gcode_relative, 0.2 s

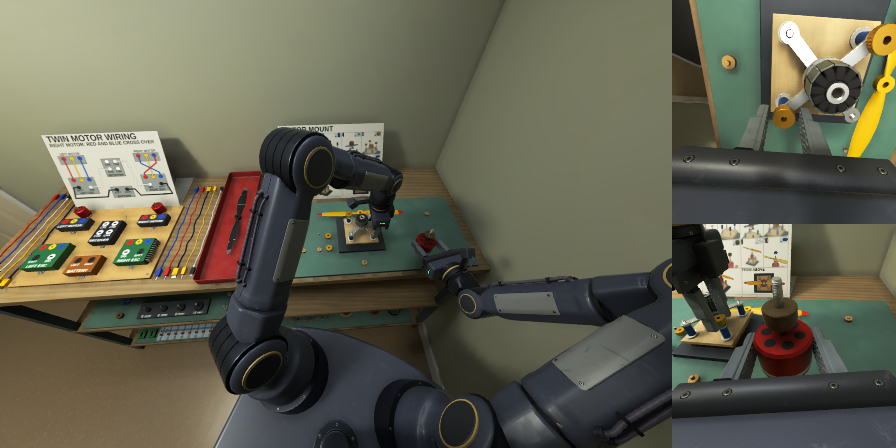R 504 -100 132, 78 57 -26, 59 -81 0, 57. L 523 60 100, 0 0 -100, 92 39 0, 33. Base. Head 20 52. Camera 45 25 716, 58 21 -79, 35 -94 0

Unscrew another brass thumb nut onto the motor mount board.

T1 G91 G1 X0.0 Y0.0 Z0.0 A0.0 B0.0 C0.0 S47.4
T2 G91 G1 X0.0 Y-0.4 Z-0.4 A0.0 B0.0 C-1.2 S37.6
